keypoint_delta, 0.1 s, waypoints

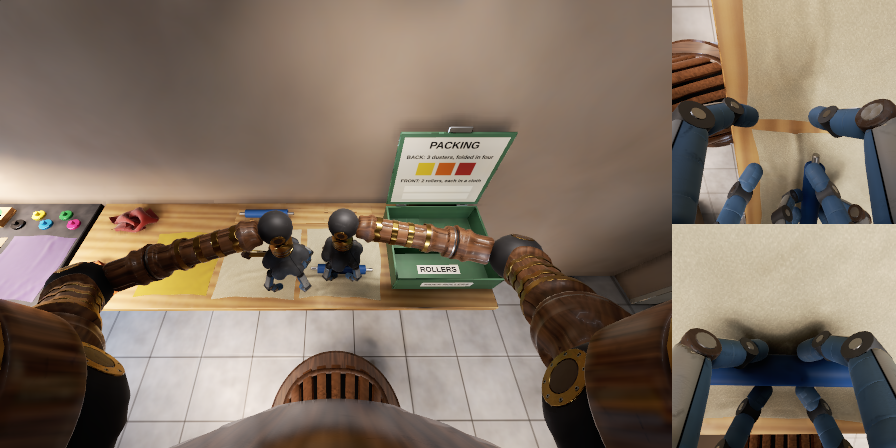R 20 849 378, 0 100 0, 70 0 -71, 50, tips 0 -36 177, 34 -1 176, -1 33 176, -33 0 176. L -143 795 331, 0 100 0, -70 0 71, 80, tips 0 49 179, 50 0 179, 0 -50 179, -50 0 179. Base. Head 0 56. Camera 874, 0 83 56, 100 0 0

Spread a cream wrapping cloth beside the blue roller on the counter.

R499500500510499489491499511t500506497i490501496m501489495r509498497 L500500500504499497497500503t500500500i500500500m500500500r500500500 B500500500 E502499
